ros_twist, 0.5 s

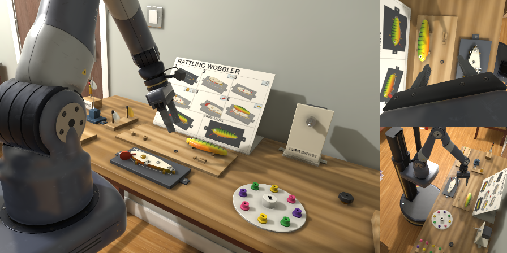R 460 52 116, 21 -38 -90, -87 -49 0, 70. Base. Camera -111 -426 421, 75 54 -38, 61 -79 9

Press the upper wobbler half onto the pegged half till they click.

twist: {linear: {x: 0.168, y: -0.089, z: -0.034}, angular: {x: -0.02, y: 0.01, z: -0.54}}
gripper: {position: 0.070}
cmd_vel: {linear: {x: 0.000, y: 0.000}, angular: {z: 0.000}}
